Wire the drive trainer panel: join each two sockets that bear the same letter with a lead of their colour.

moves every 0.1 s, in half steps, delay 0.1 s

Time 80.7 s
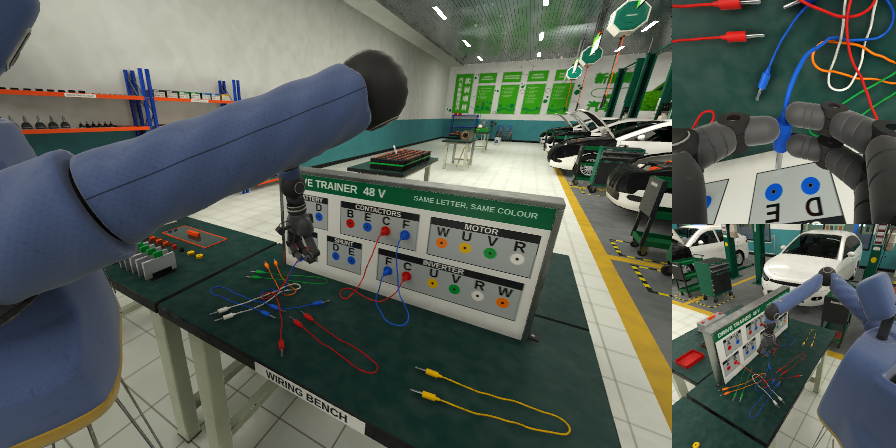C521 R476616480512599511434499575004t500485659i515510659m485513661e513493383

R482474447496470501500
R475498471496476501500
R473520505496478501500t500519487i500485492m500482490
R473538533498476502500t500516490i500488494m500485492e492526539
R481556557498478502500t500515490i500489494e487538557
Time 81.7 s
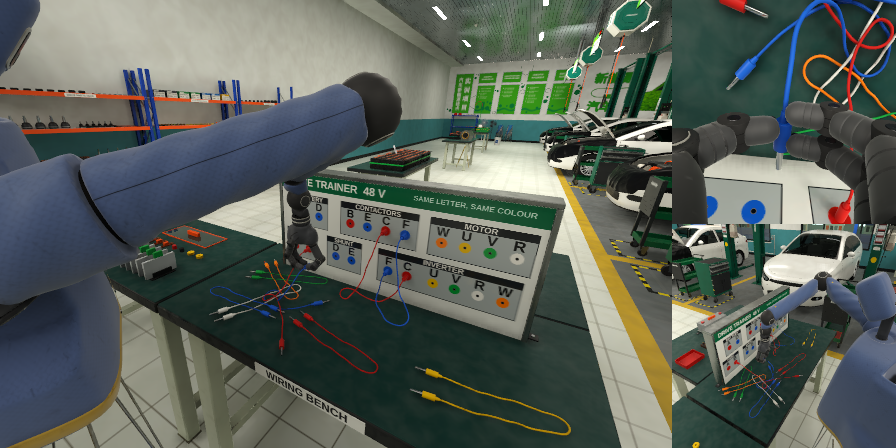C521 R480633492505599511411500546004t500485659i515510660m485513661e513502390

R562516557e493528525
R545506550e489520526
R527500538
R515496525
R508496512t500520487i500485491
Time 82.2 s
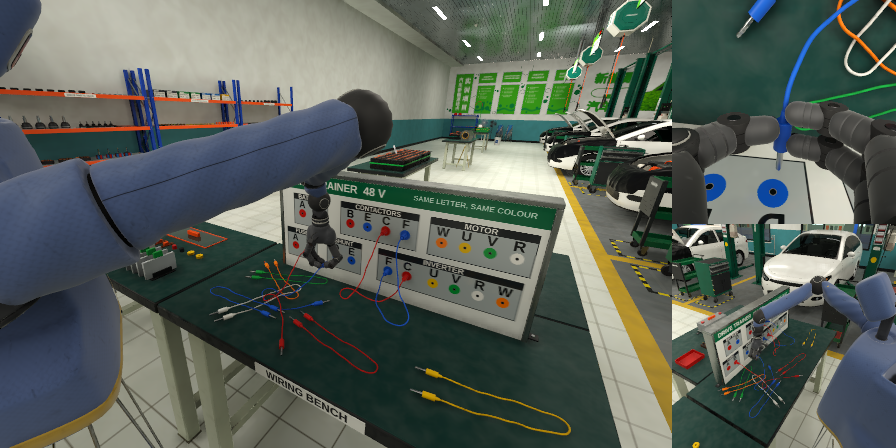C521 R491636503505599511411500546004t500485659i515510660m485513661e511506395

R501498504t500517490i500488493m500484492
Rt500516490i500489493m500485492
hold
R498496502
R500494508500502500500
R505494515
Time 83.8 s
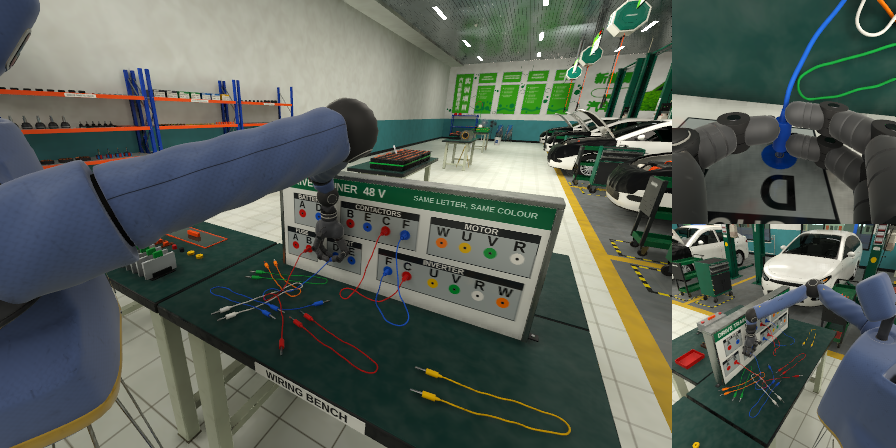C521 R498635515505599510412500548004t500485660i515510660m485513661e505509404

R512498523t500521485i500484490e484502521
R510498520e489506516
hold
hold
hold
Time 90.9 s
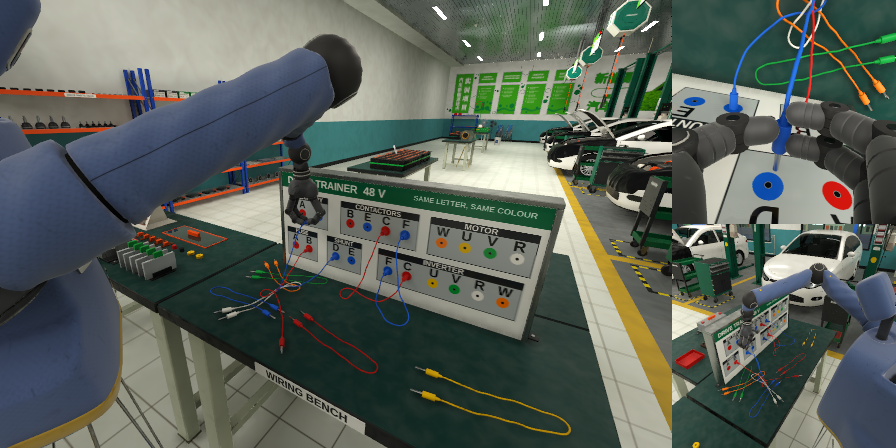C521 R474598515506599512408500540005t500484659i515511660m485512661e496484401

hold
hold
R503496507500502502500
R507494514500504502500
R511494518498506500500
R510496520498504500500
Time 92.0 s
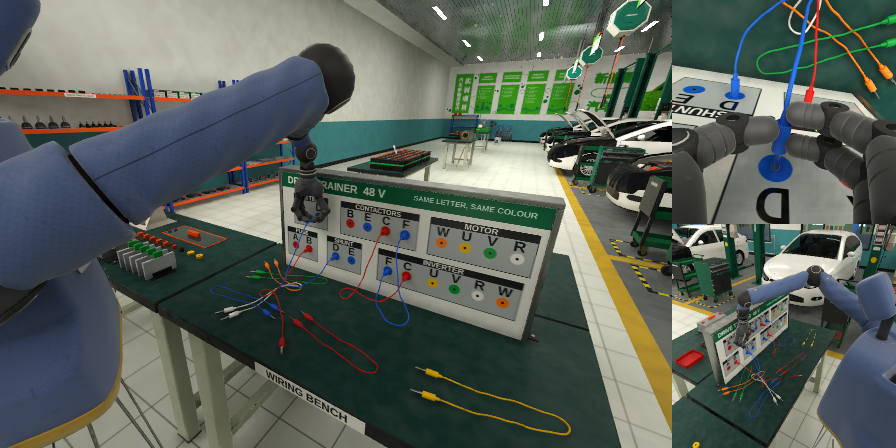C521 R479598522505599511410500543005t500484659i515511660m485512661e493487406

R512498523t500516490i500488493m500485492e484506521
R512498523t500518489i500487492m500484491
R513496525t500520487i500485491m500482490
R513500525t500521486i500484491m500481489
R510498520
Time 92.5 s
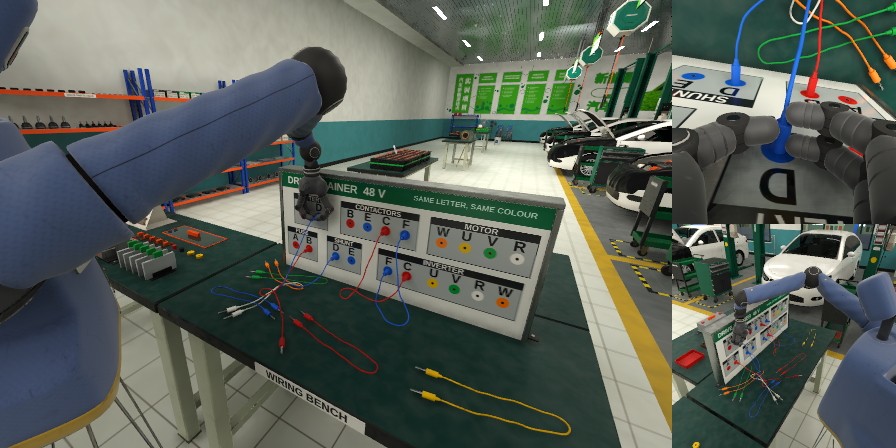C521 R482598526505599511410500543004t500485659i515511660m485512661e490488410

R510498520
hold
hold
hold
R502498509500500500500t500519487i500487492m500484490
R498498502t500508493i500496497m500494495
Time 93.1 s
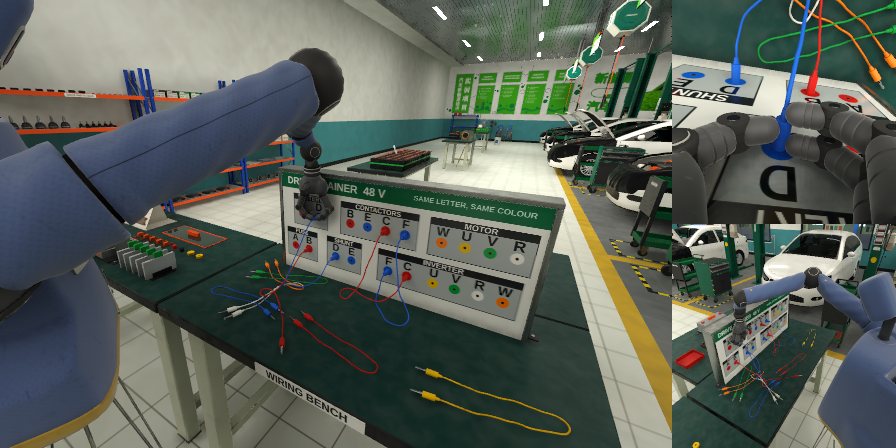C521 R482598527505599511410500543004t500485659i515511659m485512661e489488411

R496498499t500496498i500508500m500506498
R496496499t500491500i500512501m500510499
R491490492t500491501i500513502m500511501
R485484483i500507501m500510501
R477480471500502500500t500498500i500502500m500504501
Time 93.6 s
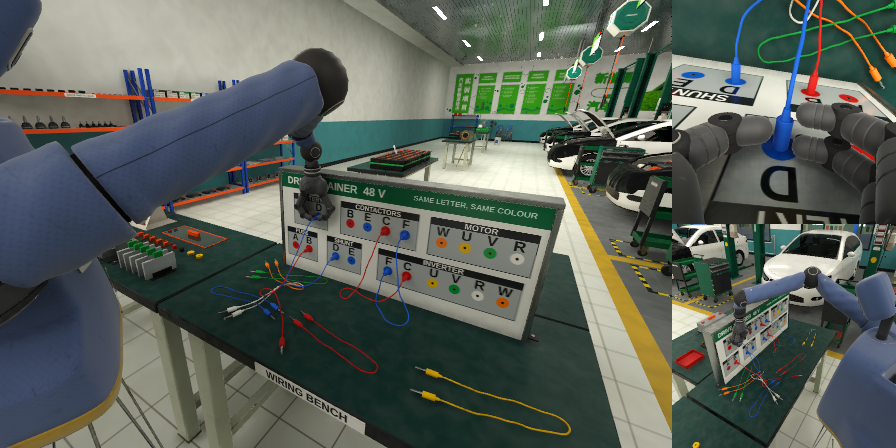C521 R482597526505599511410500543023t500476659i515522660m485522660e491486409

R472480458500506500500m500499500
R464484444500516500500t500501500i500499500m500498500e521486467
R455492430500528500500e525490464
R447506418500546500500e531504465
R442520411500560500500e532516472
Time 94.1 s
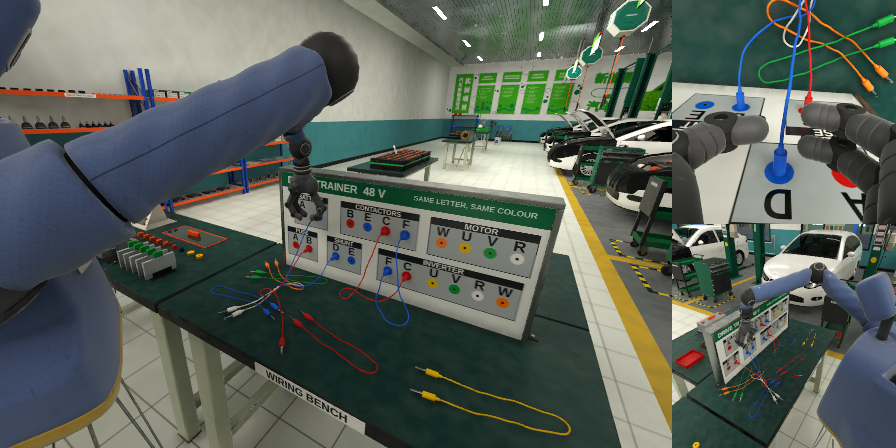C521 R474594514507599511416500554024t500476659i515523660m485523660e496483401

R440536411500566500500e528526483
R443550415500568498500e519528496
R444562420498570498500e496504509
R450568425498570498500e484496517
R452574431498568498500e493522523
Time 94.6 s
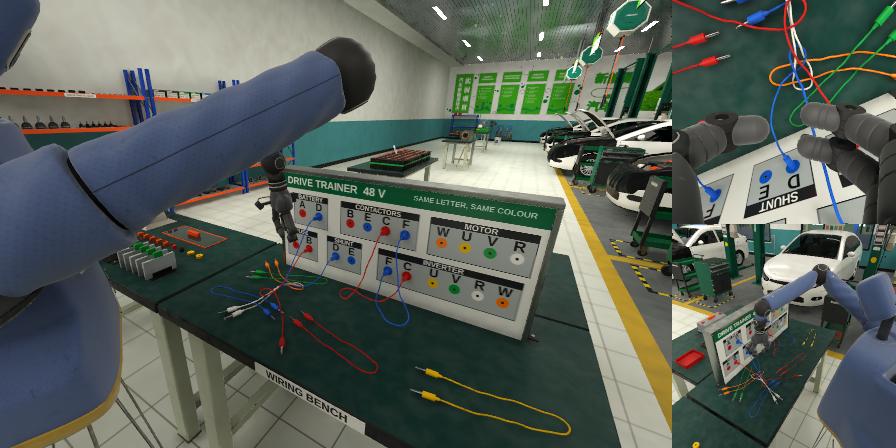C521 R459607488515599506468499595024t500476659i515522660m485523660e500485397

R455582436498568500500e507556528
R461588439498568500500e510570531
R466590444498566498500e508576532
R468584455498554498500e506574530
R472578464498540498500e509578524
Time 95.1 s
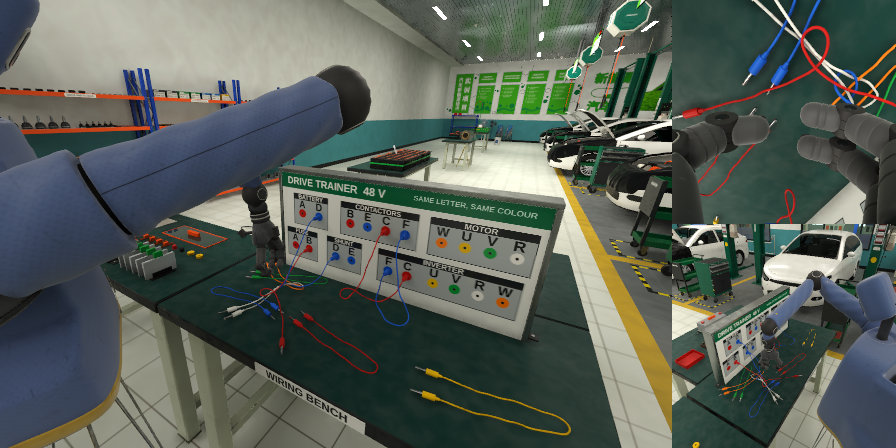C521 R449628472517599496525500597024t500476659i515522660m485523660e501498403

R479572471498528500500e522602512
R484566478498516500500e537636499
R491556486e534636492
R494542491e517592497
R494526497
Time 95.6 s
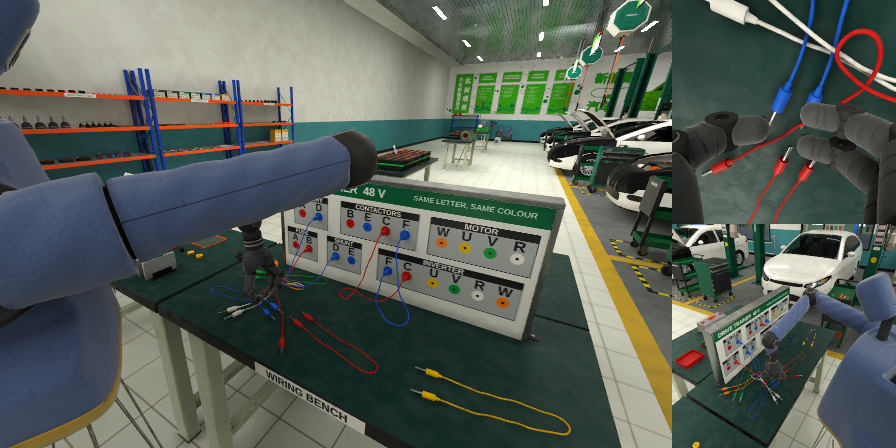C521 R444647465515598491547501588024t500476659i515522660m485523660e507527406

R494510501
hold
hold
hold
hold
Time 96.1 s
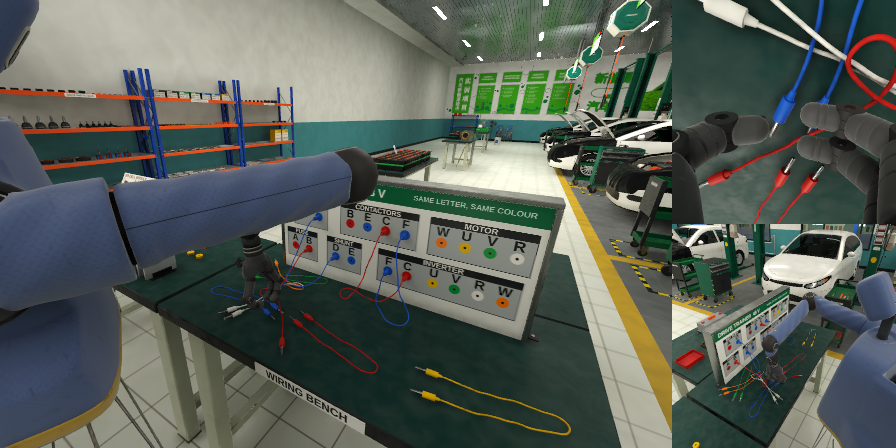C521 R444651465516598491546500589024t500476659i515522660m485523660e508532406

hold
R498500502500502500500
hold
hold
hold
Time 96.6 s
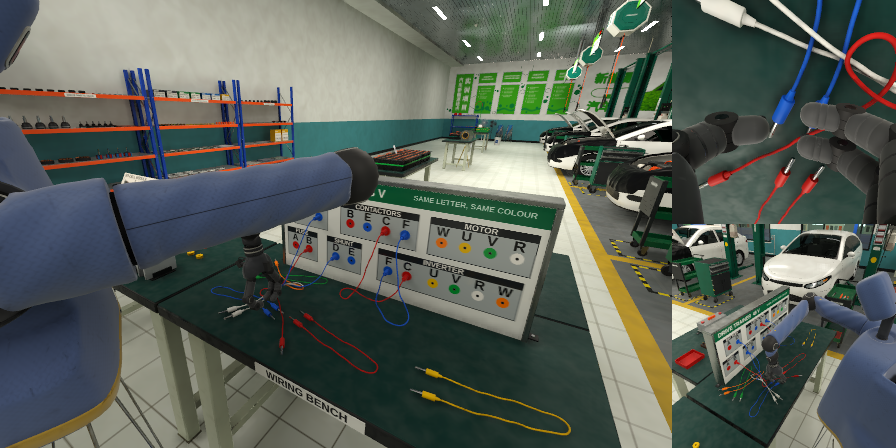C521 R444651465516598491547501588024t500476659i515522660m485523660e508532406

R498514500e502504498
R498526500e500504502
R498510500e502504498
R498486502e505500495
R498478502e505502495
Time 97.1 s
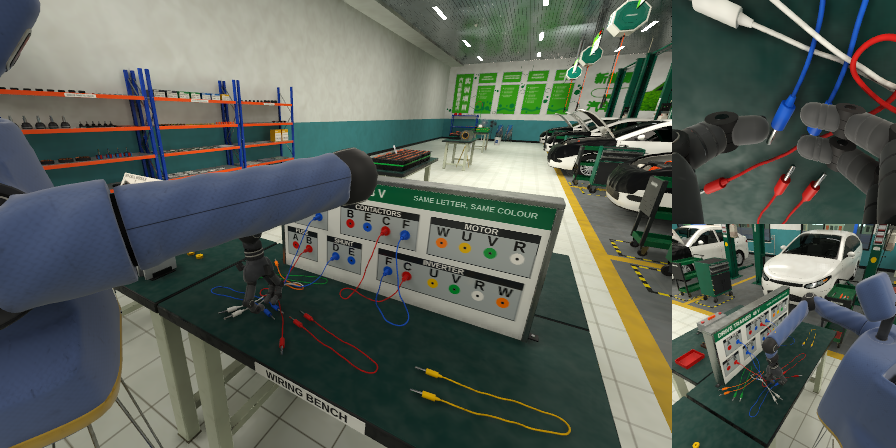C521 R444654465516598491547500588024t500476659i515522660m485523660e507533407

R498480502e505500495
R498490500
hold
hold
hold
R498498502500502500500
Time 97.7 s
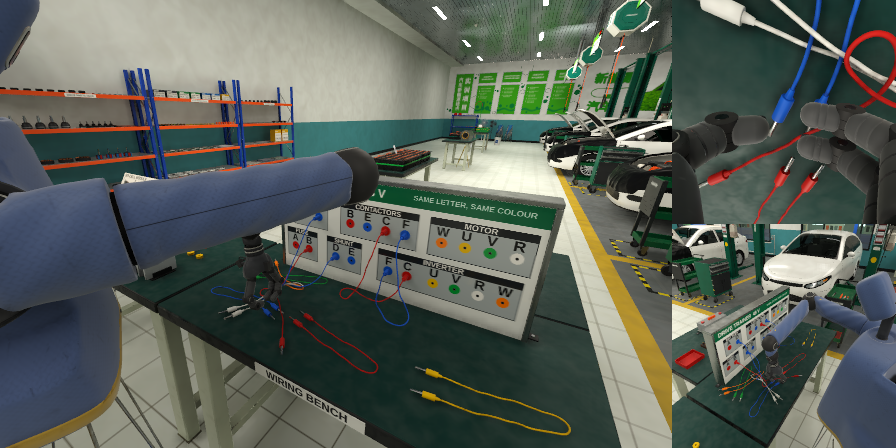C521 R444651465516598491547500588024t500476659i515522660m485523660e508532406

hold
hold
hold
R498516500e500506500
R498530500e500504502
R496512501e500502502
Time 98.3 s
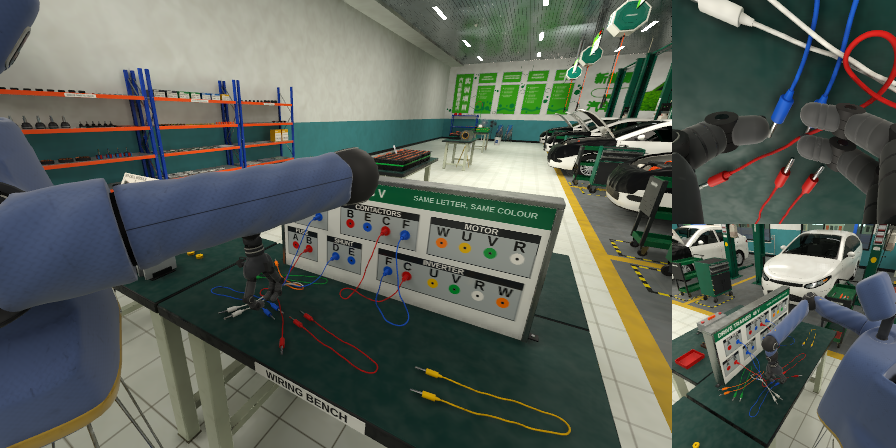C521 R445653465515598491548500588024t500476659i515522660m485523660e508533406

R498486502e505500495
R498480500e508504491
R498480500e508504491
hold
hold
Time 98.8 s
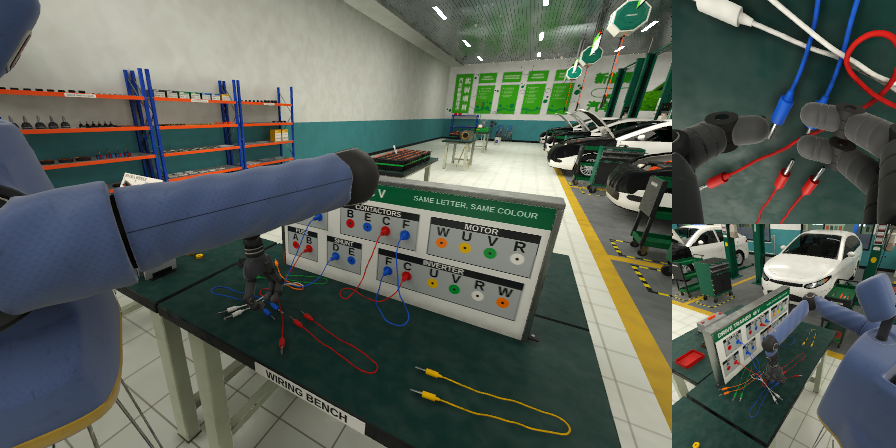C521 R445652465515598491548500588024t500476659i515522660m485523660e508533406

R496498501
hold
hold
R500498502 B499500500
R504498503 B497500500
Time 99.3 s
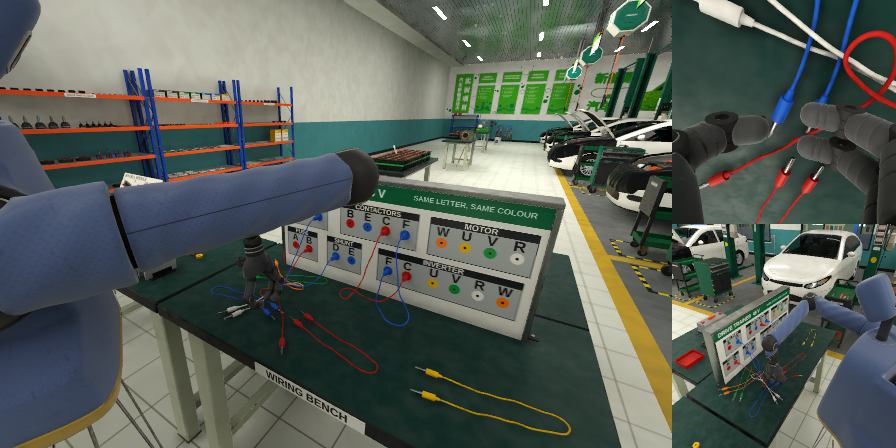C521 R444651465515598491548501588024t500476659i515522660m485523660e508533406

R507498505 B495500500
R509496508 B494500500
R510498510 B492500500
R514498511500500500500 B490500500
R516498513 B488500500
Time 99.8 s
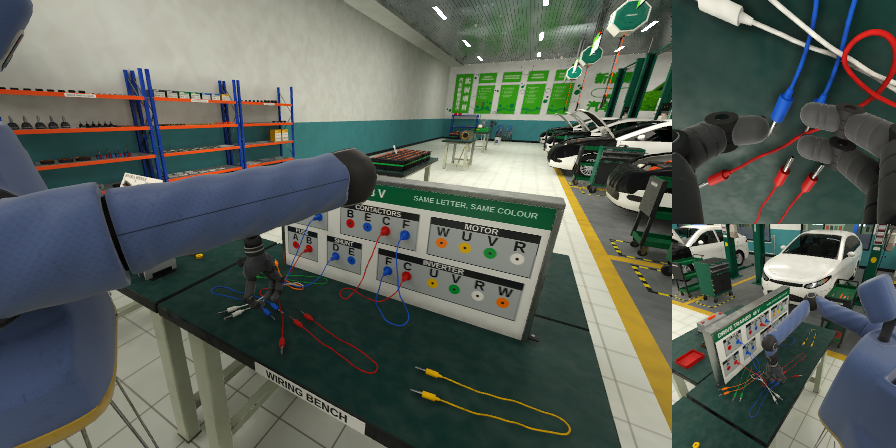C521 R445651465515598491548501588024t500476659i515522660m485523660e506532404

R520498514 B487500500
R522498514 B486500500
R523498517 B486500500
R523498519 B485500500
R525498519 B484500500
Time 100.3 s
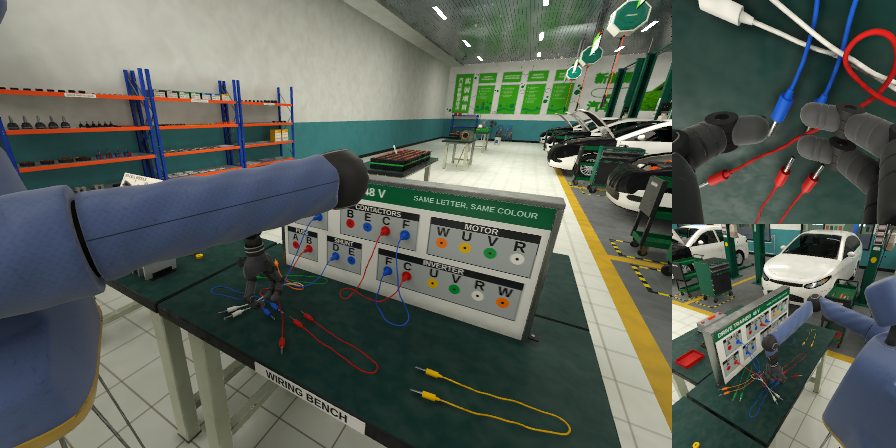C521 R445651465515598491548501588024t500476659i515522660m485523660e500532397

R523498517 B484500500
R523498517e500496500 B484500500
R521498516e500496500 B484500500
R523498519e503496496 B484500500
R521500516 B485500500
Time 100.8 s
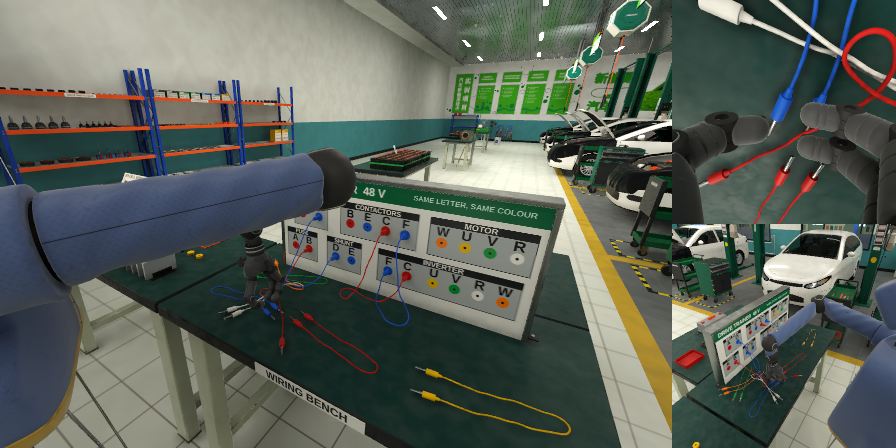C521 R445651465515598491548501588024t500476659i515522660m485523660e494531393

R519496516 B487500500
R518498514 B488500500
R516500511 B489500500
R512498511 B490500500
R508498510 B492500500
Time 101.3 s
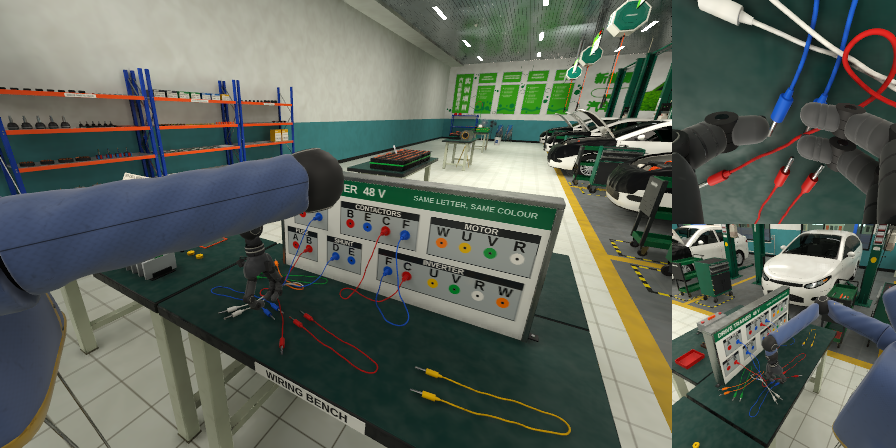C521 R445651465515598491548501588024t500476659i515522660m485523660e489531389

R507498507 B494500500
R505498505 B496500500
hold
hold
hold
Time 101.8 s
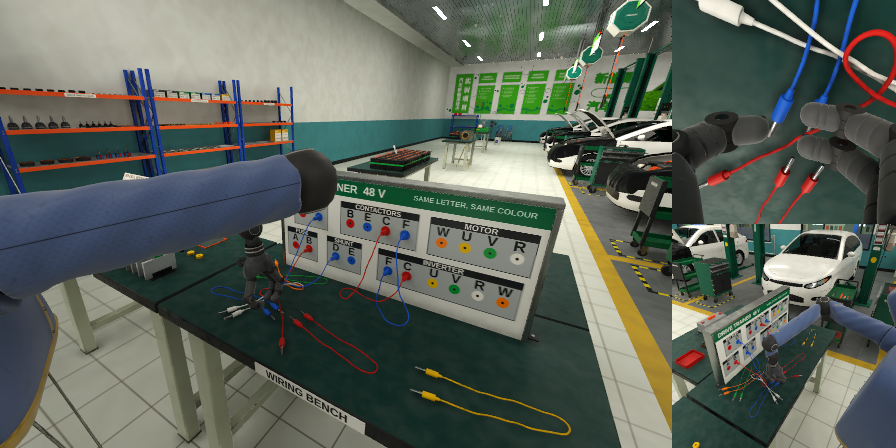C521 R444651465515598491548501588024t500476659i515522660m485523660e486531387

R495506503500510500500e492492509
R495516505500520498500e484480517
R495522507500520498500e479476522
R495524505500514498500e482478519
R496524501500508500500e485486515
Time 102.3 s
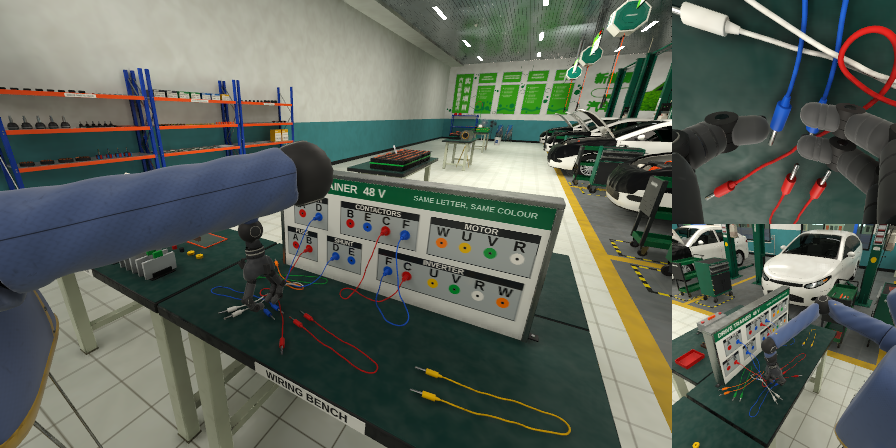C521 R444655466515598489558500582024t500476659i515522660m485523660e482526392

R496520499e490490510
R491512492e490484508
R481506482e495488503
R476504477e503498496
R476504477t500504500i500496500m500496500
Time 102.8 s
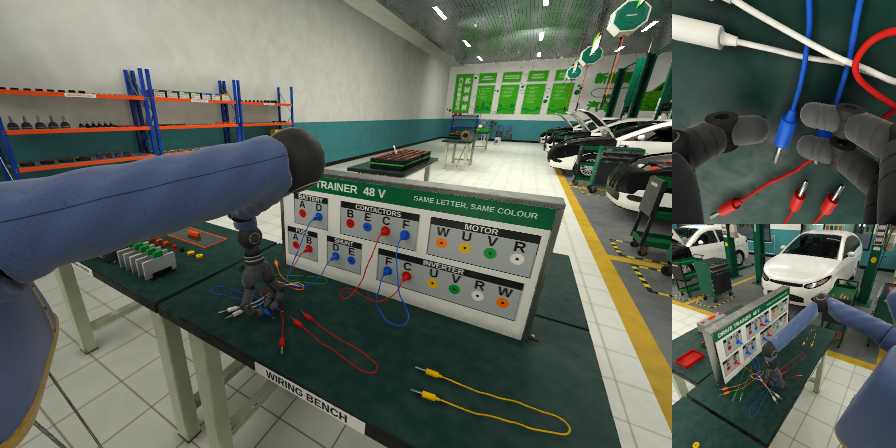C521 R441660464515598489560500580024t500476659i515522660m485523660e480522393

R483504482i500495500m500495500
R488504489t500504500i500501500m500495500
R493504495500500500500t500503500i500502500m500495500
R494506499t500503500m500495500
Rt500503500m500495500
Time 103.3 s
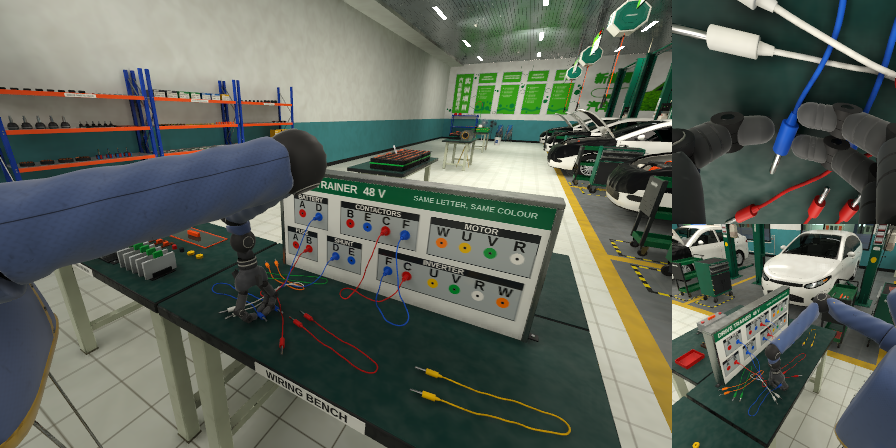C521 R439661460515598489560500580015t500481659i515520659m485517660e481523393

R496504499t500504500m500495500
Rt500504500i500502502m500495500
Rt500502498i500499501m500497498
Rt500510493i500492498m500491494
Rt500516489i500486495m500485491
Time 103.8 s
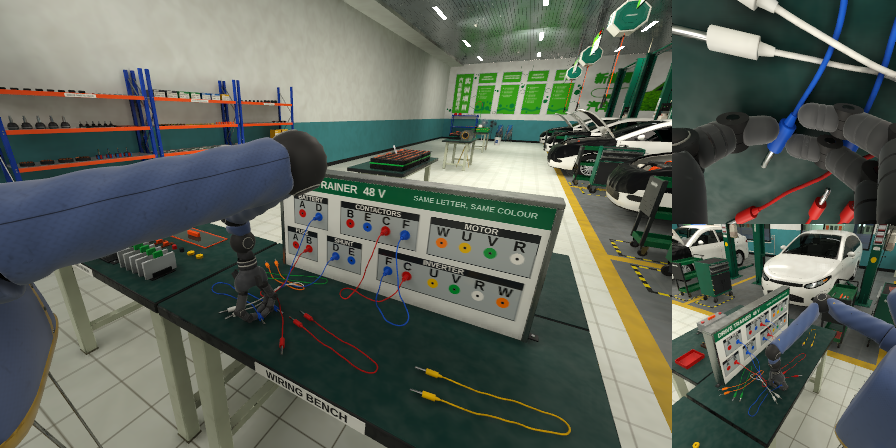C521 R439661460514598490560500580010t500484659i515520658m485513661e481524392

Rt500518488i500486495m500484491
Rt500518488i500488495
Rt500518488m500483491
Ri500488495
Rt500518488
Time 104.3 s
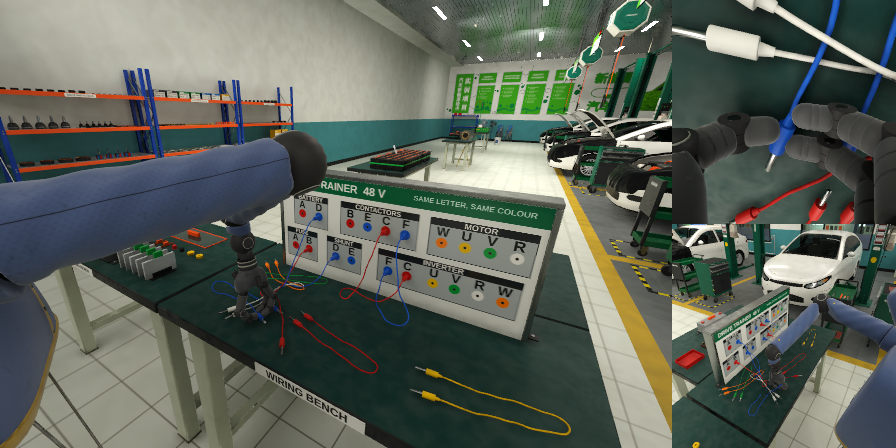C521 R439662460514598489560500580006t500486658i515515657m485512660e481524393

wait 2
R498498500
R498496502500500500500
R498496502t500512492i500493497m500489494
Rt500500498i500501500m500501498
Rt500491501i500507502m500510500
Rt500490501i500507502m500511500
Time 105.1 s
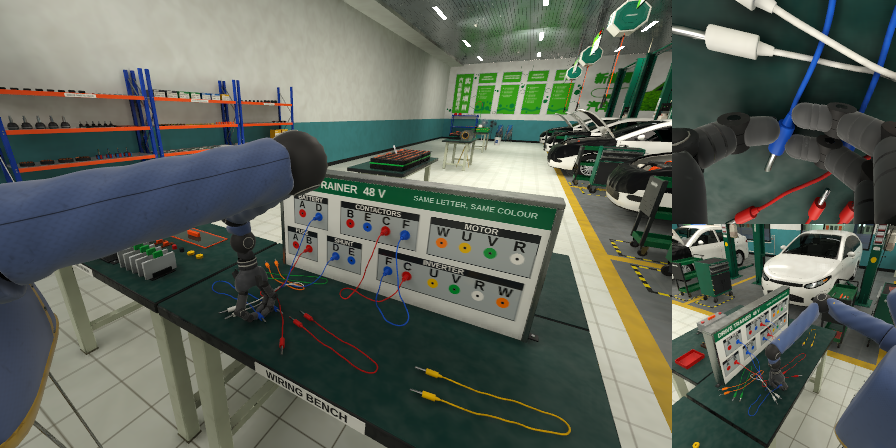C521 R439661460514598489560500580007t500485658i515516658m485512660e481524392

Ri500507502m500510501
Rt500497500i500505502m500504501
Ri500504502
Ri500504502m500499500
hold
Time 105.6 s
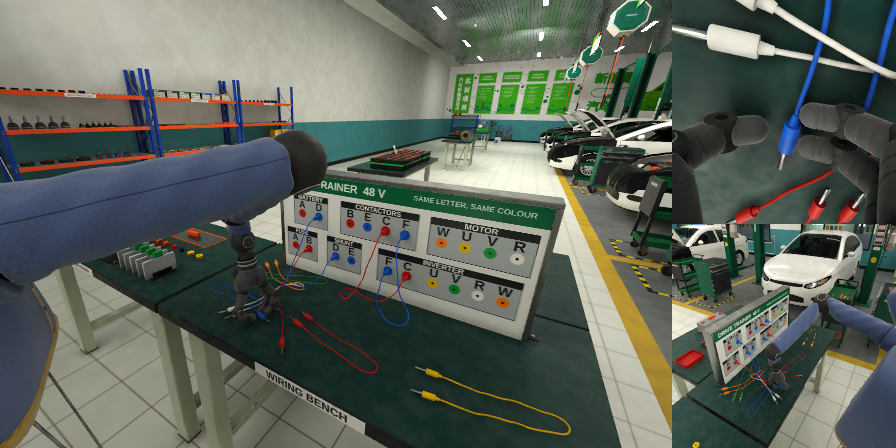C521 R439661460514598490560500580025t500475659i515522659m485523660e481524392

hold
Ri500504503
R500500502
R503498505500502500500
R507498507
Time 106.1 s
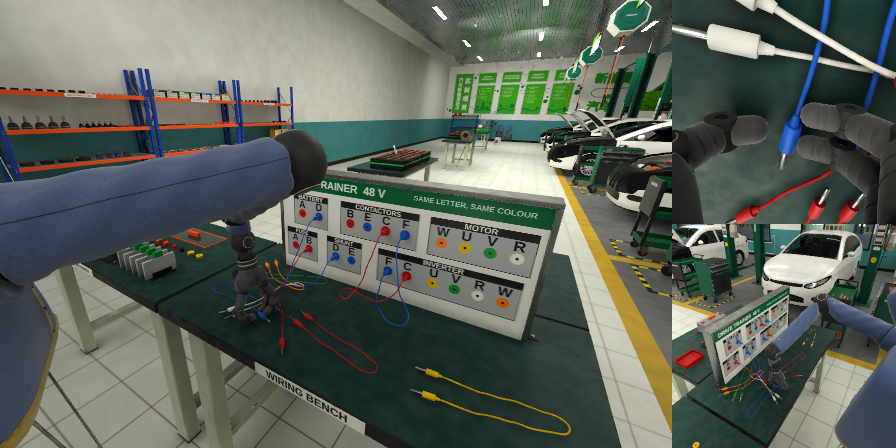C521 R439661461514598490560500580025t500475659i515523659m485523660e481524392

R507498507498502498500
R505498507498502498500t500505500i500496501m500495500
R501500504i500495500
R500504502t500505500i500494500m500495500
R498506500t500503500i500494500m500495500
